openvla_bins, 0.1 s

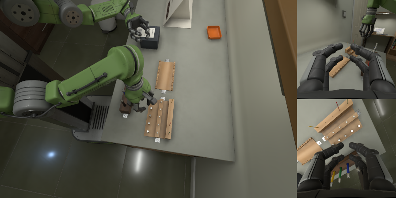R -24 17 581, 14 45 88, -67 70 -25, 12, tips 19 -14 147, 18 14 147, -18 14 147, -18 -14 147. L -27 -317 695, 44 82 -35, -90 43 -13, 18, tips 18 17 147, 18 -17 147, -18 -17 147, -18 17 146. Base. Camera 716, -5 -37 -93

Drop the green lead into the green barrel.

141 141 126 128 128 128 24 128 128 128 128 128 128 128 128 128 128 128 128 128 128 128 128 128 128 35 128 128 128 128 128 128 128 128 128 128 128 128 128 128 128
